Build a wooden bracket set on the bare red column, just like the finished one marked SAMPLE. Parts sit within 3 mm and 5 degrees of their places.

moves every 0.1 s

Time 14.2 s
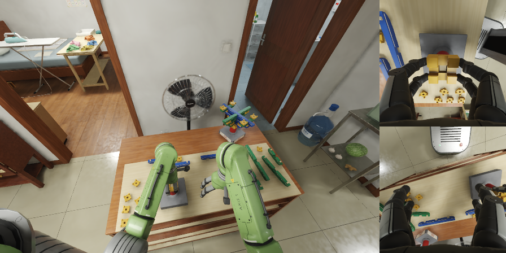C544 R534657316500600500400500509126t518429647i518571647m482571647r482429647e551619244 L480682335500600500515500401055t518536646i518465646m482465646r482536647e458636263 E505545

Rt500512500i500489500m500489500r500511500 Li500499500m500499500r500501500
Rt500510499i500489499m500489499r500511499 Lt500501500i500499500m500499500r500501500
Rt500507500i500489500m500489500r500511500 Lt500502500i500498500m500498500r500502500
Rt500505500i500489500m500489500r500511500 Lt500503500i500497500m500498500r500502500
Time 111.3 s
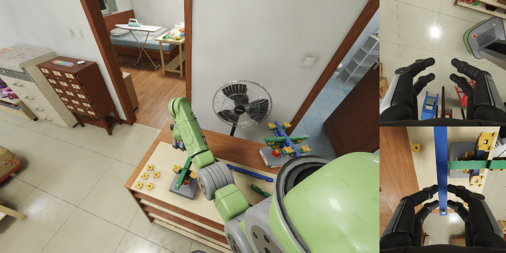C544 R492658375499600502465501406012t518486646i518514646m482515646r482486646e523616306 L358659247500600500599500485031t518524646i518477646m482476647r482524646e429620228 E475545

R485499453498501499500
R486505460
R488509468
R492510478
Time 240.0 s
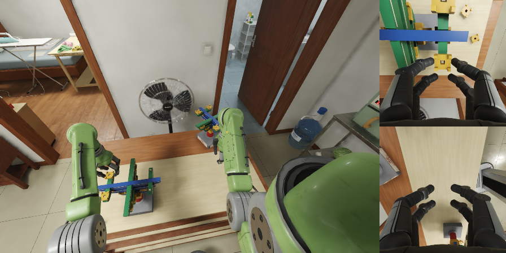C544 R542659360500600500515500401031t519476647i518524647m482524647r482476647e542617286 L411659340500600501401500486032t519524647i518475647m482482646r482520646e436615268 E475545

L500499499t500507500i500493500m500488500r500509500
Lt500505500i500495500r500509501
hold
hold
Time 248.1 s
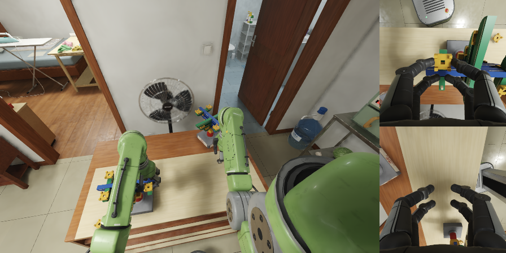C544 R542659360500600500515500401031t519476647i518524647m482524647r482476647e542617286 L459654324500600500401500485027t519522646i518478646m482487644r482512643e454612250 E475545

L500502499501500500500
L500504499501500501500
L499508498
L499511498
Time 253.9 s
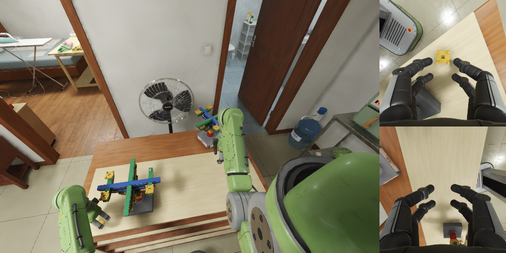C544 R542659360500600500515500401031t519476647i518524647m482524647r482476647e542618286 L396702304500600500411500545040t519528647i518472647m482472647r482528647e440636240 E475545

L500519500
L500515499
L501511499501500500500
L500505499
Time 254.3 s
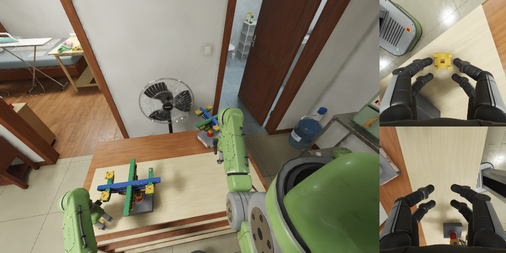C544 R542659360500600500515500401031t519476647i518524647m482524647r482476647e542618286 L396710304500600500411500545040t519528647i518472647m482472647r482528647e439638240 E475545

hold
hold
Lt500496500i500503500m500503500r500497500
Lt500494500i500505500m500505500r500495500
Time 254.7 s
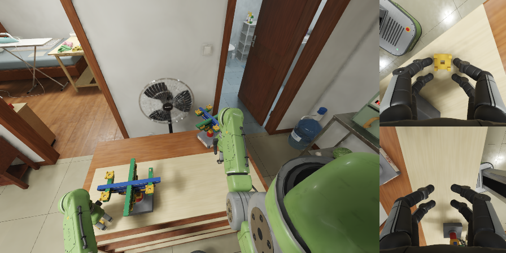C544 R542659360500600500515500401031t519476647i518524647m482524647r482476647e542618286 L396711304500600500411500545037t519526647i518473647m482473647r482527647e439638240 E475545

Li500505500m500505500r500495500
Lt500495500i500505500m500505500r500495500
Lt500497499i500503499m500503499r500497499
Lt500494498i500508498m500507498r500493498
Lt500492497i500511497m500509497r500491497
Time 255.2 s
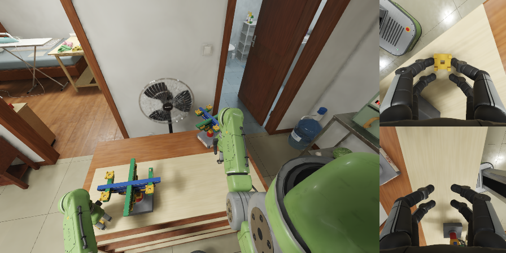C544 R542659360500600500515500401031t519476647i518524647m482524647r482476647e542618286 L396711304500600501411500545029t519522647i518476647m482478646r482522646e439638240 E475545

hold
Lt500492498i500511497m500506499r500494499
hold
hold
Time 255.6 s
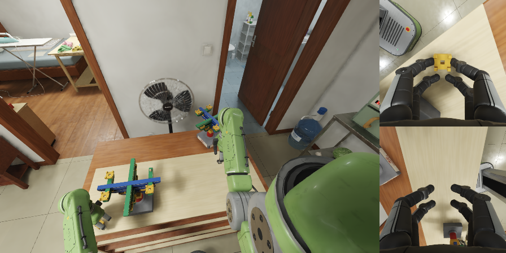C544 R542659360500600500515500401031t519476647i518524647m482524647r482476647e542618286 L396711304500600501411500545027t519521647i518477646m482487644r482513644e439638240 E475545

L501493499t500494498i500510497m500499500r500501500
L500485499t500495499i500507498m500497501r500503501
L500477499t500496499i500506499m500495501r500505501
L499471498500499500500t500497499i500505499m500495501r500505501
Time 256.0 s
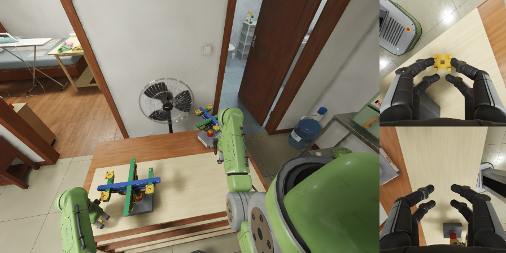C544 R542659360500600500515500401031t519476647i518524647m482524647r482476647e542618286 L396705304500600501411499545028t519521647i518477647m482486645r482514645e440637240 E475545

L496461495500497500500i500504499m500496501r500504501
L493453491499494499500i500505499
L490449489499492499500t500494498i500509497m500503499r500498499
L489448489499492500500t500493498i500511497m500505499r500495499
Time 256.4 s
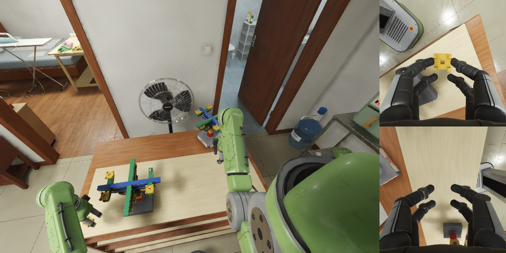C544 R542659360500600500515500401031t519476647i518524647m482524647r482476647e542618286 L393686301500600501408499538028t519521647i518477647m482482645r482518645e439631239 E475545

L492448492499492500500m500506498r500494498
L496447496499492499500t500492498i500512497
L504450503499492499500i500510497
L511454511499492500500t500493498i500509498m500499501r500501501
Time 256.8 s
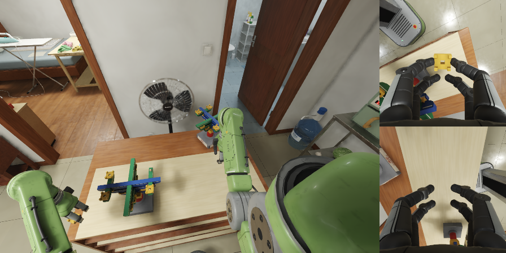C544 R542659360500600500515500401031t519476647i518524647m482524647r482476647e542618286 L392664300499600501404499527027t519521647i518478647m482488644r482512644e438621240 E475545

L521462520499493500500t500495498i500507498m500497501r500503501
L530469528500493499500t500496499i500506499m500495502r500505502e501480516
L536479532500492499500t500497499i500505499m500495501r500505501e503488519
Re500501500 L538486534500492499500i500504499m500496501r500504501e505487519
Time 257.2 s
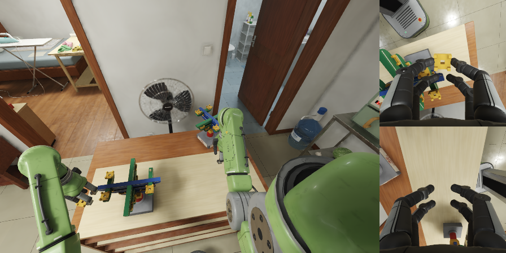C544 R542660360500600500515500401031t519476647i518524647m482524647r482476647e542618286 L404651311499600500401499516028t519521647i518477647m482484645r482516645e439612247 E475545

L540492533500492499500t500496499i500505499
L541495533500492500500t500494499i500508498m500502500r500498500
L542498532501492500500t500493498i500510497m500504499r500496499
L543500532501492499500m500505499r500495499
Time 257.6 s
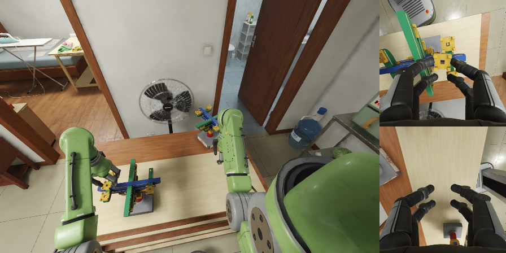C544 R542660360500600500515500401031t519476647i518524647m482524647r482476647e542619286 L419649324499600499400499505028t519521647i518477647m482483645r482517645e443608255 E475545

L543502531501492499500t500495498i500508497m500502499r500498499
L543503530501492499500t500496498i500506498m500498500r500502500
L543504528501492500500t500497499i500505499m500496501r500504501
L542505526501493500500i500504499m500496501r500504501
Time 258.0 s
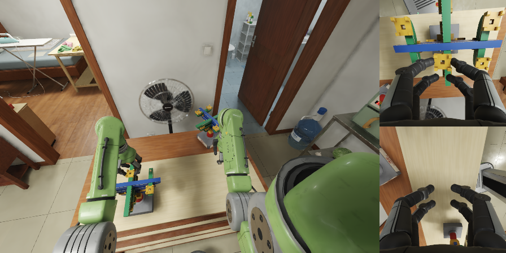C544 R542660360500600500515500401031t519476647i518524647m482524647r482476647e542619286 L440651339499600499400499492028t519521647i518477647m482484645r482516645e448605264 E475545

L537506521501494499500t500494499i500508498m500501500r500499500
L531506515501496499500t500492498i500511497m500505499r500495499
L521507509
L512507504m500503499r500497499
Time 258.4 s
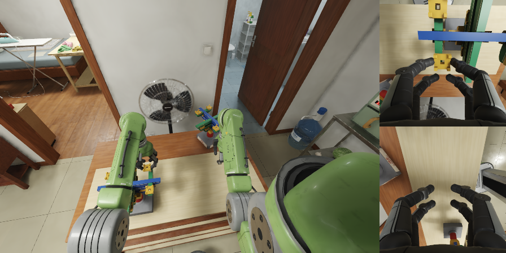C544 R541660360500600500515500401031t519476647i518524647m482524647r482476647e541619286 L454654347499600499401499486027t519521647i518477647m482486645r482514645e453604271 E475545

L505504500t500495498i500508498m500499500r500501500
Lt500496499i500507499m500496501r500504501
Lt500497499i500505499m500495501r500505501
Lm500496501r500504501
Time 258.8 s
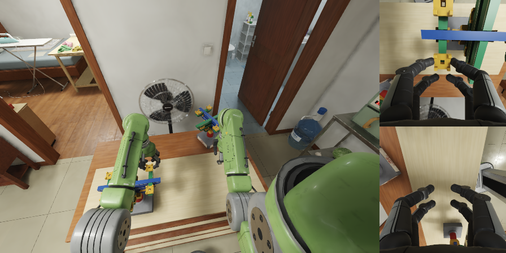C544 R542660360500600500515500401031t519476647i518524647m482524647r482476647e542619286 L456655347500600499401500486028t519521647i518477647m482484645r482516645e453604271 E475545

Lt500497499i500504499m500497501r500503501
Li500505499
L499499499t500496499i500507498m500501500r500499500
Lt500495499
hold
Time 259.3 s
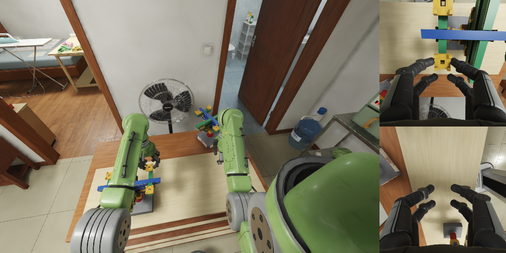C544 R542660360499600500515500401031t519476647i518524647m482524647r482476647e542619286 L455655347500600500401500486028t519521647i518477647m482483646r482518646e453604271 E475545

hold
L500502498501499500500t500496499i500505499m500499500r500501500
L500505497t500497499
L500508497501500500500i500504499m500498501r500502501
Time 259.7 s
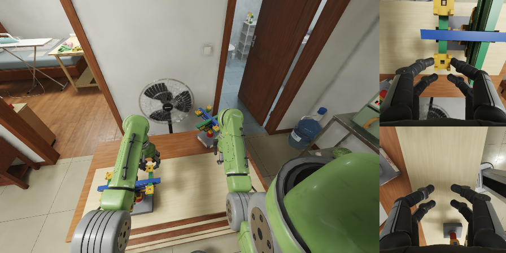C544 R542660360499600500515500401031t519476647i518524647m482524647r482476647e542619286 L455657347500600500401500485028t519521647i518477647m482482646r482518646e453605270 E475545

L499510498
L499509498t500497499i500504499m500498500
L499504499m500499500r500501500
L500501499t500498499i500503499m500499500r500501500
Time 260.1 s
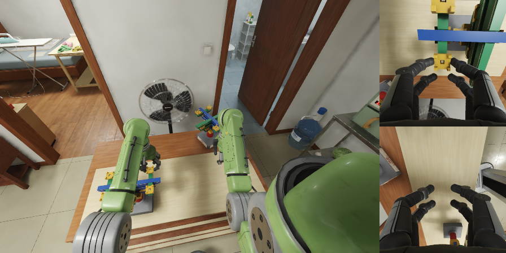C544 R542660360499600500515500401031t519476647i518524647m482524647r482476647e542619286 L455660347500600501401500485028t519521647i518477647m482481646r482519646e453607270 E475545

Li500504499
Lt500497499i500505499m500501500r500499500
Lt500494499i500508498m500504499r500496499
Lt500495499
Lt500498500i500502500m500501500r500499500
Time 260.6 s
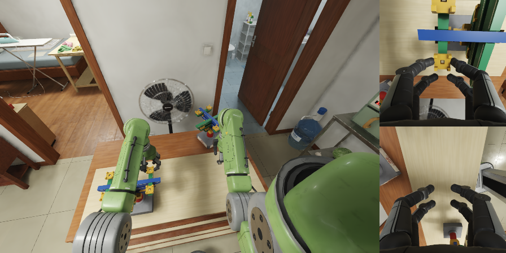C544 R542660360499600500515500401031t519476647i518524647m482524647r482476647e542619286 L455660347500600501401500485028t519521647i518477647m482484645r482517646e453607270 E475545

Lt500501500i500499500m500497501r500503501
Lt500502500i500498500m500495501r500505501
Lt500503499i500498499m500495500r500505500
Lt500503500i500497500m500495500r500505500
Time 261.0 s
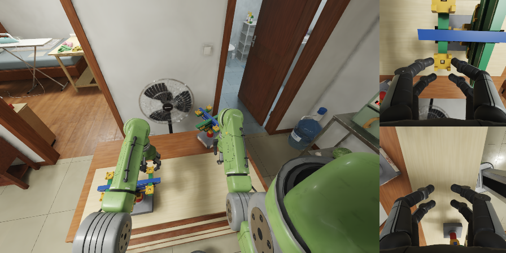C544 R542660360499600500515500401031t519476647i518524647m482524647r482476647e542619286 L455660347500600501401500485032t519524647i518475647m482479646r482521646e453607270 E475545

Lt500506500i500494500m500493500r500507500
Lt500506500m500492500r500508500
hold
Li500499499m500496500r500504500
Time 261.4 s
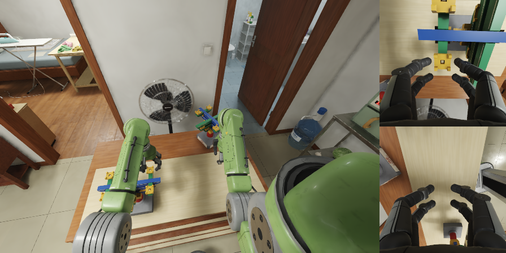C544 R542660360499600500515500401031t519476647i518524647m482524647r482476647e542619286 L455660347500600501401500485044t519530647i518470647m482471646r482529646e453607270 E475545

L499498498t500502499i500499499m500497500r500503500
L499492498t500503500i500497500m500496501r500504501
L500486498r500503500
L501481497
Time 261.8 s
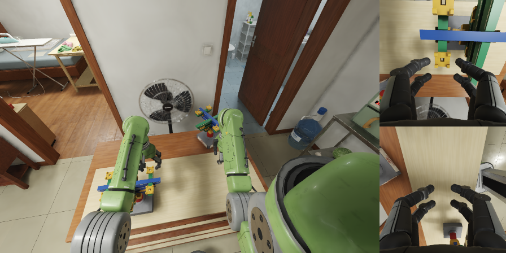C544 R542660360499600500515500401031t519476647i518524647m482524647r482476647e542619286 L456656347500600501401500485049t519532647i518467647m482468647r482532647e453606270 E475545

L504481493i500499500m500499500
L513484484
L523488473
L531493464e510506474
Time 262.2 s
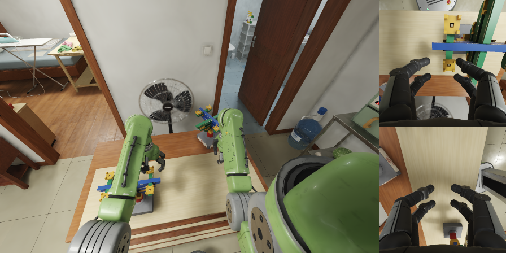C544 R542660360499600500515500401031t519476647i518524647m482524647r482476647e542619286 L463650339500600502401500485050t519533647i518467647m482467647r482533646e455603264 E475545

L536497459499500500500e510513472
L536504456
L534509456
L530515455
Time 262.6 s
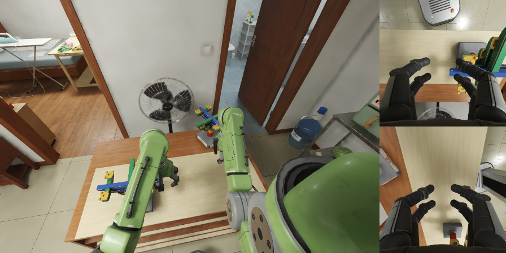C544 R541659360499600500515500401031t519476647i518524647m482524647r482476647e541618286 L478650321499600502401500485050t519533647i518467647m482467647r482533646e458607250 E475545

L525519454
L520521452
L517521452
L512518456
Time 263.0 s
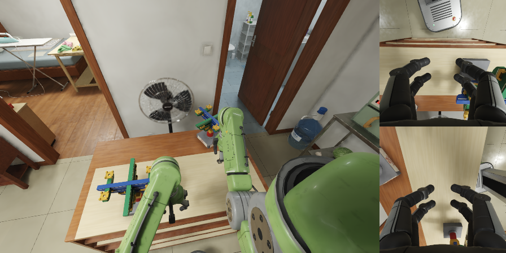C544 R541659360499600500515500401031t519476647i518524647m482524647r482476647e541618286 L485658304499600502401500485050t519533647i518467647m482467647r482533646e457615234 E475545

L509514462
L506511473
L503508483
L501504492
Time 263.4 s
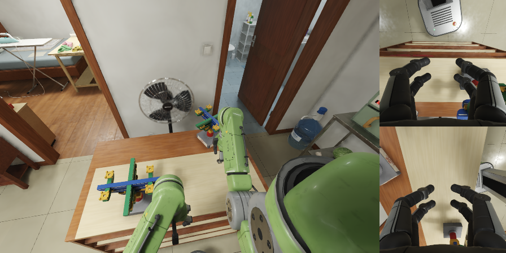C544 R541659361500600500515500401031t519476647i518524647m482524647r482476647e541618287 L488663292500600501401500485050t519533647i518467647m482467647r482533646e453617225 E475545

L500502497
hold
hold
hold
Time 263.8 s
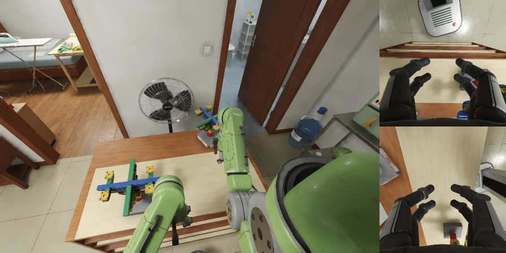C544 R541659361500600500515500401031t519476647i518524647m482524647r482476647e541618287 L488663291500600500401500485050t519533647i518467647m482467647r482533646e453617225 E475545

hold
hold
hold
hold
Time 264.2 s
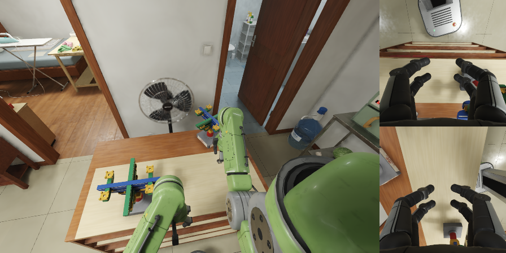C544 R541659361500600500515500401031t519476647i518524647m482524647r482476647e541618287 L488663292500600500401500485050t519533647i518467647m482467647r482533646e453617225 E475545

hold
hold
hold
hold
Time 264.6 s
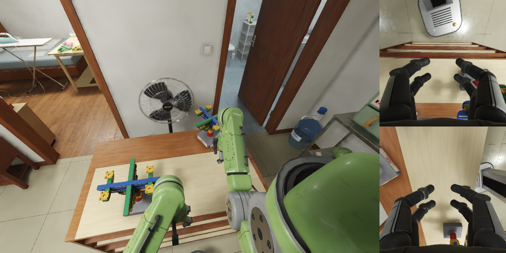C544 R541659361500600500515500401031t519476647i518524647m482524647r482476647e541618287 L488663291500600500401500485050t519533647i518467647m482467647r482533646e453617225 E475545

done
